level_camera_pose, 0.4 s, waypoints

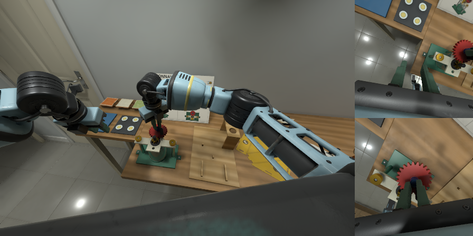R -94 410 370, 0 100 0, 77 0 63, 13. L -282 333 283, -1 94 34, 100 0 2, 32. Base. Head -8 44. Camera 583, 0 69 72, 100 0 0
R476603343500600500577500563013 L430583321499594534600500502032 B500500500 E500500

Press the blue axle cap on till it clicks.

R477603343500600500577500563034
